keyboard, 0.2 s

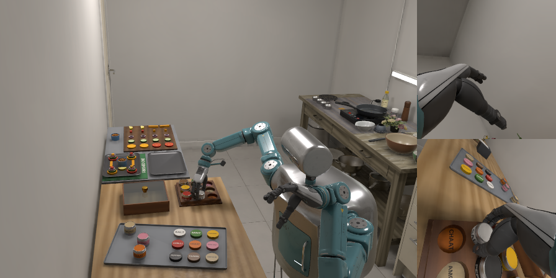R -14 1018 1749, 0 100 0, -49 0 -87, 55, tips 15 12 124, 24 82 126, 7 82 125. L 195 591 931, -76 46 -47, 38 89 27, 96, tips 15 12 123, 21 -106 124, 4 -106 125. Base. Camera 1059, 1 38 92, 100 -3 0

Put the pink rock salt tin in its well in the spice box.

R> r19 z5 thumb 0 -2 0 index 0 1 0 middle 0 1 0
